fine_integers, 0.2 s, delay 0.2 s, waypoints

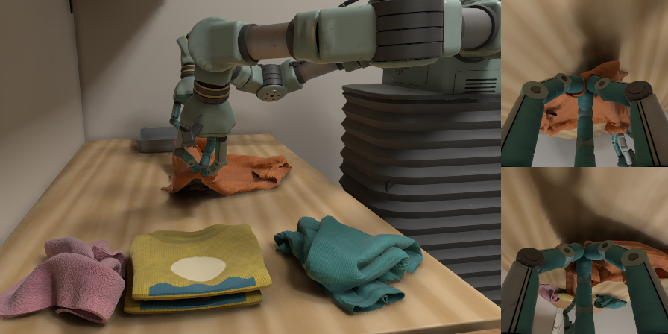R 595 -173 80, 8 41 -91, -92 39 9, 2, tips 0 -10 144, 8 4 143, -8 4 143. L 588 162 79, 9 -40 -91, 99 11 5, 2, tips 0 10 144, 8 -4 143, -8 -3 143. Base. Camera 643 1003 289, -16 -96 -24, -99 17 0
59459,-17294,7955,-15288,23595,4403,217,0,-1011,14355,778,397,14276,-752,377,14292,58833,16161,7929,18606,20621,-3448,231,0,1045,14401,786,-354,14280,-776,-321,14270,0,0,0

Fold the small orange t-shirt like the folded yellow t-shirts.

59531,-17587,7594,-15298,23610,4412,1460,0,871,13163,-1597,-984,12385,1632,-904,12393,58888,16513,7447,18646,20656,-3333,0,0,-348,13594,-808,463,13197,918,485,13152,0,0,4
